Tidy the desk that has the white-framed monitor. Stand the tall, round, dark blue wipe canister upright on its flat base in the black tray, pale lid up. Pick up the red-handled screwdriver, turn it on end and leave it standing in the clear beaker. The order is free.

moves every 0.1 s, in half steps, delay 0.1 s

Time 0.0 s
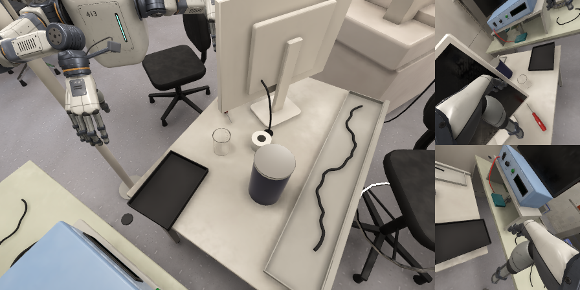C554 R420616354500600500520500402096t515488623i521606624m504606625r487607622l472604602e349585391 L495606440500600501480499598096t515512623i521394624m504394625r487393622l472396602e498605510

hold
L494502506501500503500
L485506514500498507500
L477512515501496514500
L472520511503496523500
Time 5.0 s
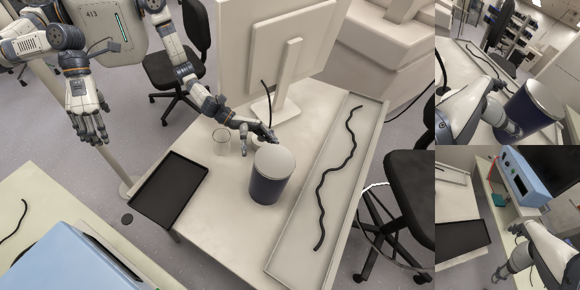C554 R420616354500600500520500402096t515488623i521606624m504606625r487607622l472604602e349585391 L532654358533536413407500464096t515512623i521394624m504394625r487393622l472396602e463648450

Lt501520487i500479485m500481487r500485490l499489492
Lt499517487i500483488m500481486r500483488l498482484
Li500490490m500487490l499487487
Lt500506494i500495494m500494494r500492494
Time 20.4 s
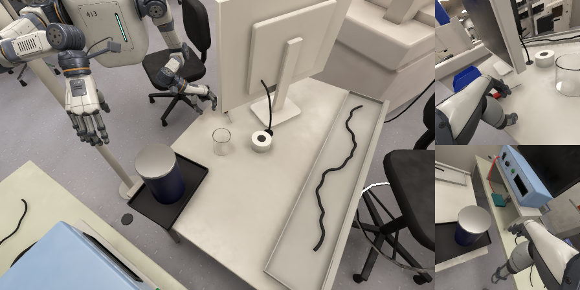C554 R420616354500600500520500402096t515488623i521606624m504606625r487607622l472604602e348585391 L486678428527594477407520470044t515483624i524424625m506424626r490460566l478461560e452653497

L560488571519494523500e505490524
L557482564515496523500e501492517
L546482553509496517500
L533484538505498512500
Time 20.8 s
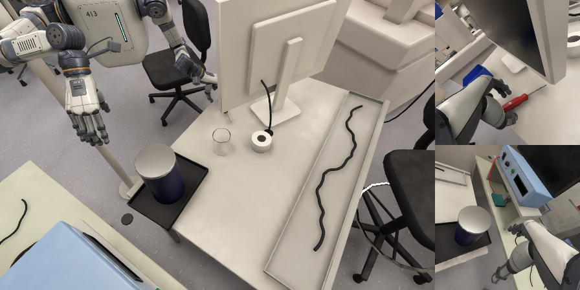C554 R420616354501600500520500402096t515488623i521606624m504606625r487607622l472604602e348585391 L498675444511599491406508468044t515483624i524424625m506424626r490460566l478461560e452651502

L520490521503500506500
hold
L502498501
hold
hold
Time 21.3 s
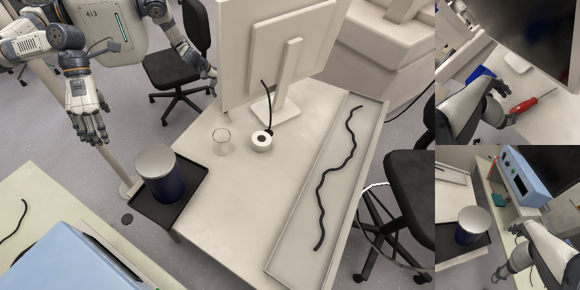C554 R420616354500600500520500402096t515488623i521606624m504606625r487607622l472604602e348585391 L501673448507599493405504468044t515483624i524424625m506424626r490460566l478461560e454650504

L501518503
L501536505t500499500i500501500m500501500
L501550505499500502500t501494499i500503499m500503499r500500499l501500499
L503556502t500495500i500504500m500504500r500499500l501500500e496492519
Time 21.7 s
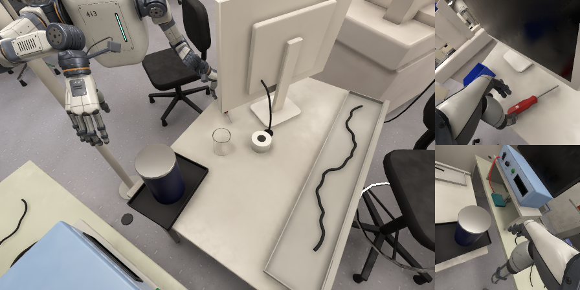C554 R420616354500600500520500402096t515488623i521606624m504606625r487607622l472604602e348585391 L501678448507599493405504468043t515482624i524425625m506424626r490460566l478461560e452649506

L502550501t501490499i500505500m500505499r500500499l500500499e504492516
L502536501t500499500i500501500m500502500r500500501l500500501
L500518500t500491498i500505499m500505498r500500499l500500499
L500506500t499503501i500499500m500499500r500500501l500500501
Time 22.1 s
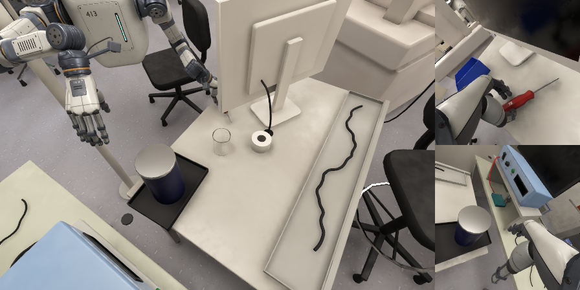C554 R420616354500600500520500402096t515488623i521606624m504606625r487607622l472604602e348585391 L502688449506600492405503468031t516475624i524429625m506429625r490460566l479461560e451648508

hold
L500500500
hold
Ll501500500
Lr500500499
hold
Lt500499500
L500502500500502500500t501494499i500502500m500501500l500500499
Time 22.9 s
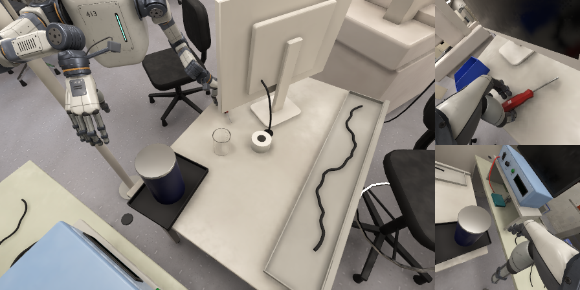C554 R420616354500600500520500402096t515488623i521606624m504606625r487607622l472604602e349585391 L502688449506600492405503468034t515478625i524428625m506428625r490460566l479461560e451648508

L500504500t500499500m500502501
L500506500t501494499i500502500m500502500
L500508500499500497500t500502500m500501500
L500508500
